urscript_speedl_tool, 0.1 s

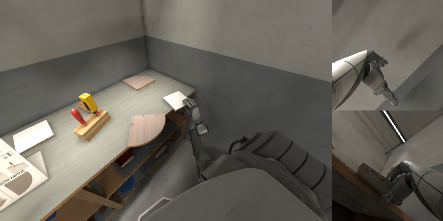R 140 583 640, -56 0 83, 0 -100 0, 45, tips 14 20 134, 25 81 135, 6 82 136, -11 82 131. L -736 120 145, -64 65 40, 39 73 -56, 104, tips 9 10 133, 25 -112 135, 7 -113 135, -11 -113 131. Base. Head -33 45. Camera 592, 0 71 70, 100 0 0

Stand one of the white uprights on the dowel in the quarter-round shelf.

speedl(in_tool([0.000, 0.001, 0.037, 0.00, 0.00, 0.00]), a=5) # right
rq_move(144) # right
set_thumb([0.000, 0.000, 0.000]) # right
set_index([0.000, 0.000, 0.000]) # right
set_middle([0.000, 0.000, 0.000]) # right
set_ring([0.000, 0.000, 0.000]) # right
speedl(in_tool([0.000, 0.000, 0.000, 0.00, 0.00, 0.00]), a=5) # left
rq_move(0) # left
set_thumb([0.000, 0.000, 0.000]) # left
set_index([0.000, 0.000, 0.000]) # left
set_middle([0.000, 0.000, 0.000]) # left
set_ring([0.000, 0.000, 0.000]) # left
set_base([0.000, 0.000, 0.00])
set_head([0.00, 0.00])
